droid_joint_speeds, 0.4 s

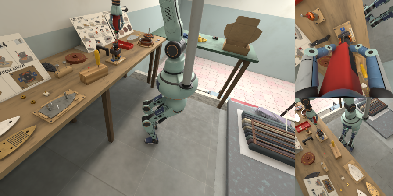R joints 29 8 90 5 73 -133, 400 -215 1092, 0 0 -100, -21 98 0, 39, tips 0 -31 146, 21 12 146, -23 15 146. Torso joints 220. Base. Camera 193 950 1412, -7 -75 -66, -99 0 10

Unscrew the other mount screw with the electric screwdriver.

[0.00, -0.01, -0.01, 0.00, 0.02, 0.00, 0.83, 0.000, 0.000, 0.000, 0.000, 0.000, 0.000, 0.000, 0.000, 0.000, 0.000, 0.000, 0.000, 0.000]
